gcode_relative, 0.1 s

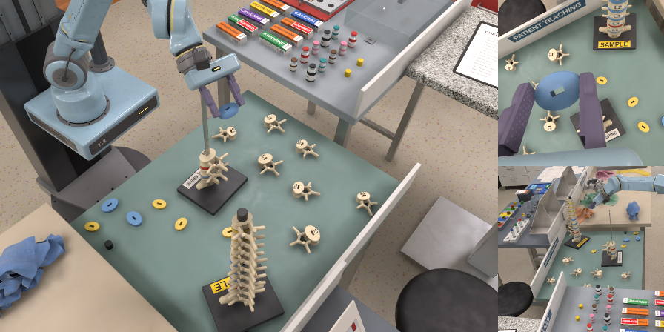R 674 -56 382, 73 -24 -64, -33 -94 -2, 45. Base. Camera 1070 -514 967, -35 51 -78, 81 59 2

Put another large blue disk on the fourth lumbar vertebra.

G91 G1 X-15.1 Y5.8 Z1.4 A0.8 B2.9 C0.9 S35.4
